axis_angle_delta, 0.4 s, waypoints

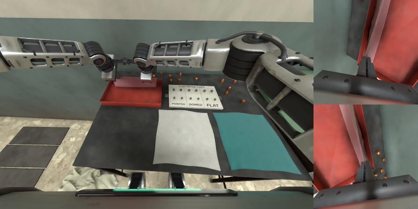R 580 41 93, 52 -2 -85, 85 -4 52, 2. L 589 211 93, 52 -2 -85, -85 5 -52, 2. Base. Head 0 52. Camera 115 0 451, 61 0 -79, 0 -100 0

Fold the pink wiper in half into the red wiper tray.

right position: -2.5 0.1 -2.2; rotation: -0.03 1.00 0.05 0.5; gripper: 0.3
left position: -2.6 0.1 -2.1; rotation: -0.13 0.99 0.10 0.5; gripper: 0.3
head: 0.0 -0.1
